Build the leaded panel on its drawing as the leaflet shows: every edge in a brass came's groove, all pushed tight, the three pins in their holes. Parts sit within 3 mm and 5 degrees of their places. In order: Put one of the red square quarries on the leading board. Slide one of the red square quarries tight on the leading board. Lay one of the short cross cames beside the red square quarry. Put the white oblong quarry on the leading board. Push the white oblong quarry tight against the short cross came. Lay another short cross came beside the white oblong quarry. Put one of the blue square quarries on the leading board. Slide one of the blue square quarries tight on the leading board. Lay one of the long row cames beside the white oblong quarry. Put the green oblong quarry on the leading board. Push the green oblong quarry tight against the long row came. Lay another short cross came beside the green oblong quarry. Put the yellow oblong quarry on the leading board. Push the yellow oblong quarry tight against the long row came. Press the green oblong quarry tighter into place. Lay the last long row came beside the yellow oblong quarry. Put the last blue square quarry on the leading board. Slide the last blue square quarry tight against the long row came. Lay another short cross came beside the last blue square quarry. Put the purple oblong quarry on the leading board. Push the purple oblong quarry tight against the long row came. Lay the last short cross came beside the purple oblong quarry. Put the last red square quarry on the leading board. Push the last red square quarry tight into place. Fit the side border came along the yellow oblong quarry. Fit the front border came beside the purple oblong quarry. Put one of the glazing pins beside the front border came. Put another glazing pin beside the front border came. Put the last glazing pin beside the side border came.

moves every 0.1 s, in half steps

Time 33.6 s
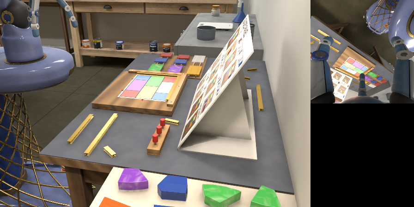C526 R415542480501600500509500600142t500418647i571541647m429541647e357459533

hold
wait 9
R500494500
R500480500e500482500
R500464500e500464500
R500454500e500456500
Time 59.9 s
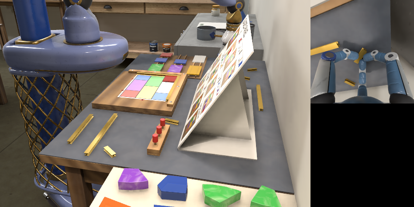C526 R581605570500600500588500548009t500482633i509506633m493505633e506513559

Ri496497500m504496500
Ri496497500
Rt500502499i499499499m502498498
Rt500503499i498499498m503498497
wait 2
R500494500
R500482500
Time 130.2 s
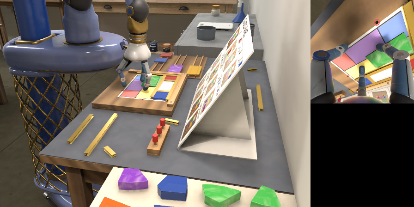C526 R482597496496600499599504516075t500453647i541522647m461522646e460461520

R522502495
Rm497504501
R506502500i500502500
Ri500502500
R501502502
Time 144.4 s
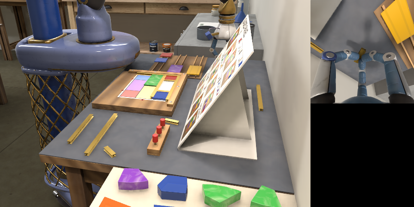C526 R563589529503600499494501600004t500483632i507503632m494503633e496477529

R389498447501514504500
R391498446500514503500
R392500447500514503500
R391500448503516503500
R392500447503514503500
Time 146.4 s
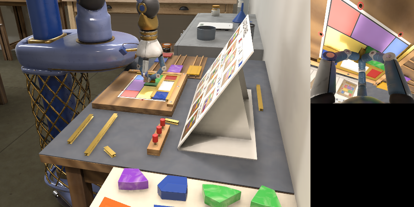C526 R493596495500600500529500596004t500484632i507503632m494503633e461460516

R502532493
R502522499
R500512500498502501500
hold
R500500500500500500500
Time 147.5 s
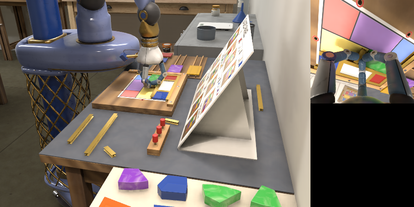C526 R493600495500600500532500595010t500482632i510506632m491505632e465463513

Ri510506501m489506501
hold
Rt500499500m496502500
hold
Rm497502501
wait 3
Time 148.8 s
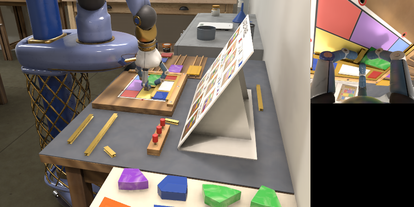C526 R493600495505598521526479594027t500479633i518510633m481511633e455467502

R504496507520496493500m499500500
R504498515
R504500517m501499500
R503500513
R502500509
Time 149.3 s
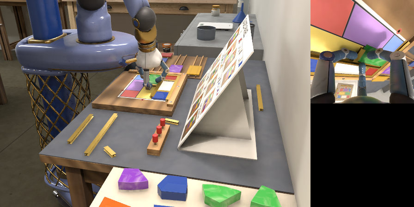C526 R494599498507596526525473593026t500479633i518510633m481511633e451469498

R502500509
hold
hold
R498500494t500501500
R497500490
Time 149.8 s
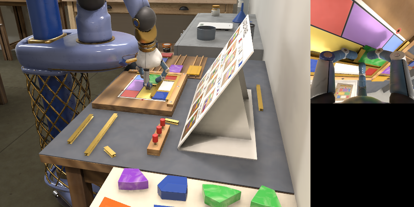C526 R494599498507596526525473593026t500479633i518510633m482511633e451469498

R498500491
hold
hold
hold
R500482500491500502500t500494500i505503500m495503500
R501464502481502506500t500489500i509506500m490506500
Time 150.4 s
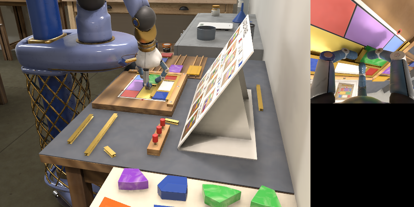C526 R494598497507597524525475594028t500478633i519511633m481511633e451467500

R513456515480514507500t500487505i513508507m486508507
R529458528484528506500t500485512i514508513m488507511
R549476545491548505500t500484512i513507510m485509511
R566492559494564505500t500487507i512507507m488507507
R574498566494572505500
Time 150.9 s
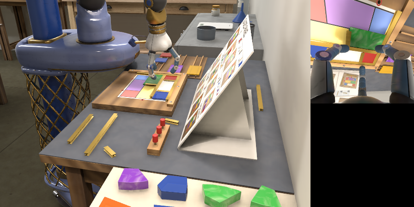C526 R504590506506599509557489581075t500455646i539522645m460523645e461458518

R575500567494574505500
R575500567495572504500t500499500
R577500566497574505500t500498501
R577500566497574505500
R575500567497572505500
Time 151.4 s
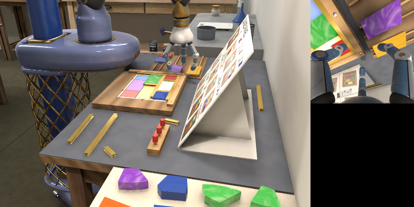C526 R525590524504600501597496524084t500450647i543525647m457525646e479460537

R573500564498570504500
R568500558500564506500
R546508542500544503500
R525514523500524500500
R509510508502510499500
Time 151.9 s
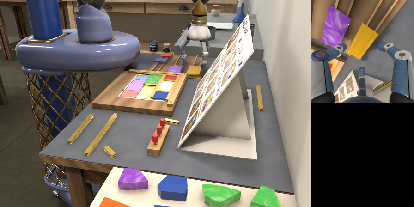C526 R540591538500600500597500475084t500450647i543525647m457525646e490466549

hold
hold
R500498500500500500500
hold
hold
R500518506
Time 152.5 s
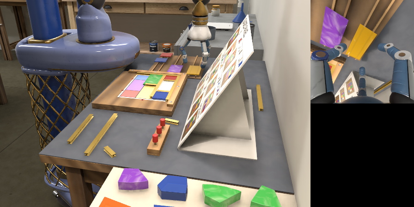C526 R541592538500600500597500474084t500450647i543525647m457525646e490466549

R501534510
R501536510
R500530506
R500522503
R500516500
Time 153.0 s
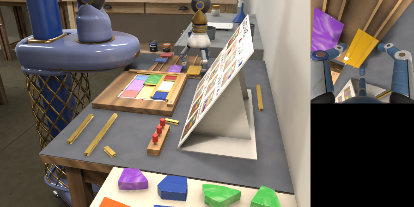C526 R541600540500600500597500474084t500450647i543525647m457525646e495471549

R500508500
hold
hold
Rt500505500i496497500m504497500
hold
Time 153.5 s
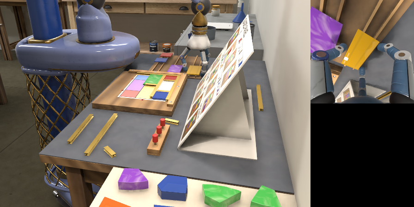C526 R541601540500600500597500474080t500452647i542524647m458524646e496471549

Rt500505500i496497500m504497500
Rt500505497i496498497m504498498
Rt500504499i496498499m504498499
Rt500506499i492496499m508496499
Rt500509500i490493499m511493499
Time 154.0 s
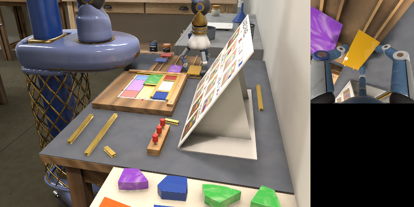C526 R541601540500600500597500474068t500456646i536522646m464521646e496471549

Rt500509499m509494499
Rt500511497i492492498m507494498
Rt500512497i494493498m504493498
Rt500511497i495493498
Rt500510498m503492499
Ri496492499
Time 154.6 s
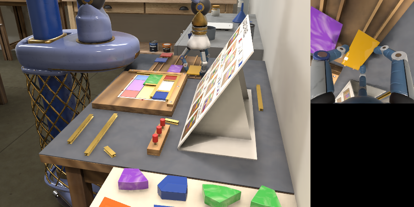C526 R541601540500600500597500474063t500457646i532521645m468520645e496471549

R500496500
R500488500
R499470498i497491499
R497450497e471472512
R482448481m503492499
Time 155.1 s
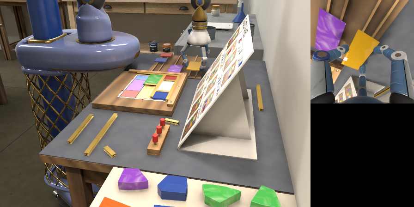C526 R541595539500600500597500474064t500456646i533520646m468520645e492468550

R453464451
R431480425
R424492417i497492498m502492499
R423498416
R422500414
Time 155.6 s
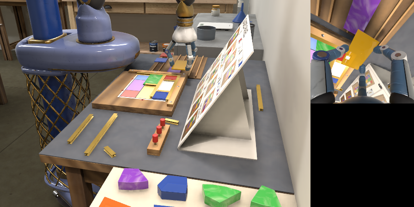C526 R523590520501600500597499474064t500456646i533519645m467519646e481460540

R422500414
R423500416
R420500415
R420500415
R423498416
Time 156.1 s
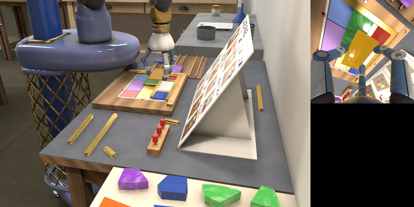C526 R501590497500600500597500474064t500456646i533519645m467519646e470458528

R426498419500500500500
R439502431
R458506454
R478506477
R492502491
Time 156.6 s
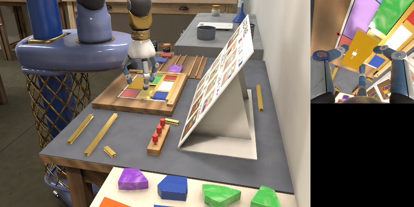C526 R486591481501600501597500474064t500456646i533519645m467519646e464459518

hold
hold
hold
R500516503
R500532503
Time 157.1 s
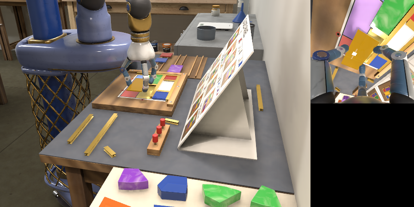C526 R486593481500600500597500474064t500455646i533519645m467519646e465460518

R501532502500498500500
R500522500
R500512500
hold
hold
hold
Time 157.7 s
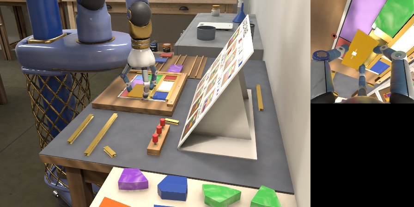C526 R486598481500600500597500475064t500455646i533519645m467519646e467463514

Rt500506499i499496499m501496499
Rt500499500i500500501m501500500
Rt500499501i501500501m499500501
Rt500499501i501501501m498501501
Rt500499501i502501501m497501501
Rt500499500
Ri502501501m497502501
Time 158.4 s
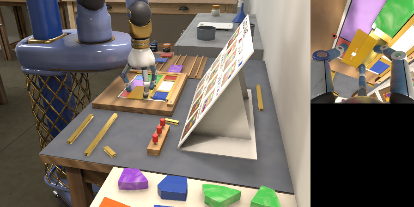C526 R486597481500600500597500475068t500452647i534520647m466519646e467463514

Ri502501500m497502500
R497494500i503501500m497502501
R495482497500496500500m497502501
R484478490500488503500i503501500m498501500
R465488480501476504500t500501500i503501500m498501500
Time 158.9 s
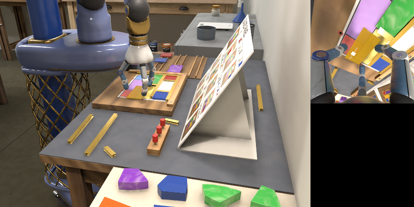C526 R483594480499600500598501482074t500452647i538522647m462522647e465461515

R454498474501468504500i503502500m498501500
R450500472500464503500m498501500
R451500473500466503500m498501500
R455502475500468503500
R468510480500476503500i501500500
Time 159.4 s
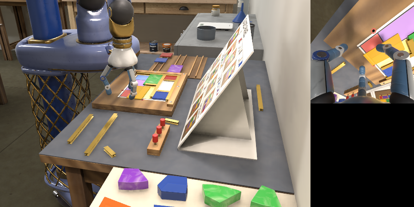C526 R470595472497600500599503513077t500452647i540523647m460523647e457461510

R485516492
R505514496
R522508495
R530502493
R532500494
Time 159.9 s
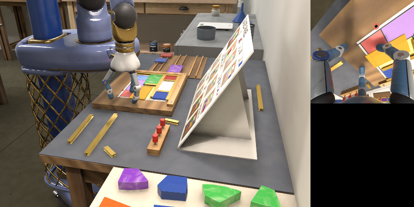C526 R474597471496600499599504516076t500452647i540523647m461522647e459464508

R529502494m498502500
R522502495m498503500
R515500496i500501500
Rm498503500
Rm498502500
hold
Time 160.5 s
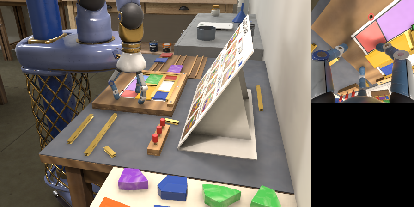C526 R478597470496600499599504516078t500452647i541522647m459524646e461465508

R497500505i500502500
R490500516
R484500521
R483500523m501499500
R488500520i500499500
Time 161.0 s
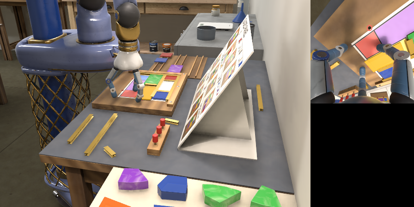C526 R475597474496600499599504515079t500452647i540524647m458525646e460463509

R497500521
R503500519m501499500
R506500519m502499500
R506500519
R504500517
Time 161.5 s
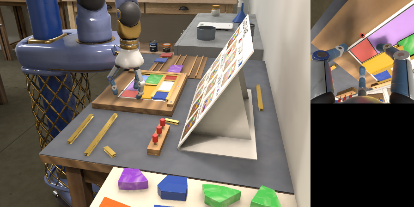C526 R476597479496600499599504515078t500452647i541523647m459524646e461462512

R503500513m501499501
hold
hold
Rm502500500
R499502496
R497502487
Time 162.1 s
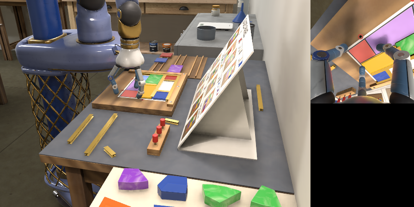C526 R476597480496600499599504515077t500452647i541523647m460523647e461462512

R496500485
R498500491
hold
Rm499500500
hold
R499490498t500506498i495497497m505497495
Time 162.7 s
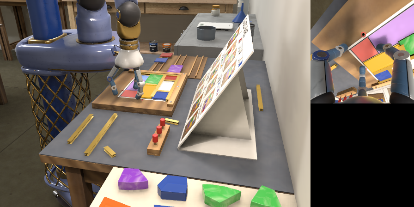C526 R476597478496600499599504515077t500452647i541523647m461523647e461462511

R499470496t500510492i490495490m510494488
R506462513500506497500t500512489i489494488m511493487
R520470546502516487500t500512489i490494490m509494491
R535484575502526477500t500510493i491494494m509495496
R545492596501536473500i491495498m509495499
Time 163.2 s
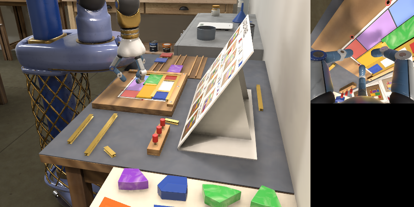C526 R480590487505600500600495504043t500470634i526515633m475514633e455456519

R559498594501538470500i495497499m505497500
R576500577498536470500t500503500i495498500m503498500
R565502549499528477500t500505500
R535502523501514489500t500503499i499500499
R510500505t500505498i496497497m505497497
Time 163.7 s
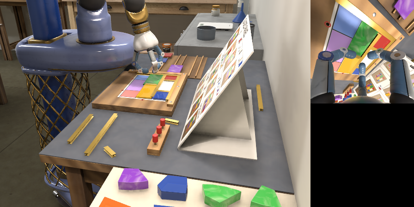C526 R496590504524597494594475477028t500476633i519511633m481511633e453454523

R500498500500500497500t500501500i499499500m501500500
R500500500t500502499i497498499m503498498
Rt500505497i492496496m507496496
Rt500501501i501501501m498501501
hold
